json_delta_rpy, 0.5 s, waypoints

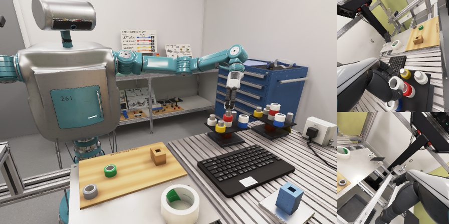R 517 -203 339, 0 0 -100, 100 0 0, 96, tips 15 -12 123, 21 106 124, 4 106 125. L 480 584 173, 0 -1 -100, -76 65 0, 33, tips 16 -22 124, 24 -70 125, 6 -70 125. Camera 1064 21 453, -84 39 -38, 43 90 0

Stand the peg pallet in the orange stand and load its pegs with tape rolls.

{"right": {"position": {"x": 0.1, "y": 0.0, "z": -0.1}}, "left": {"position": {"x": 1.8, "y": -1.3, "z": -5.1}, "rotation": {"roll": 0.3, "pitch": 0.1, "yaw": 0.0}, "grip": 0.19, "thumb": {"thumb_x": -0.2, "thumb_y": -13.6, "thumb_z": -2.9}, "index": {"index_x": -0.6, "index_y": 6.2, "index_z": -1.7}, "middle": {"middle_x": 0.6, "middle_y": 7.4, "middle_z": -2.8}}}
